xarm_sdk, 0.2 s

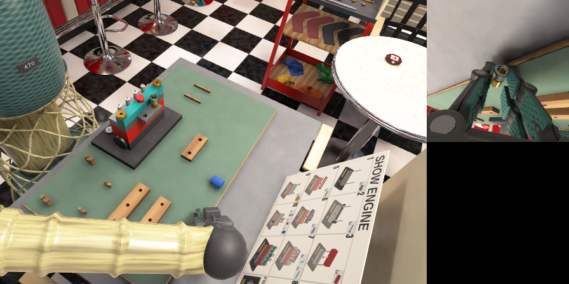R 860 -33 39, -36 43 -83, -76 -65 0, 22. Base. Camera 970 -282 724, -27 54 -80, 82 56 10
arm.set_servo_cartesian([859.9, -33.1, 39.4, -180.0, 34.2, -49.6])
arm.set_gripper_position(165)
base.move(0.0, 0.0, 0.0)

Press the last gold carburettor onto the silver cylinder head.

arm.set_servo_cartesian([860.3, -33.8, 40.0, -179.9, 34.1, -49.6])
arm.set_gripper_position(0)
base.move(0.0, 0.1, 0.0)
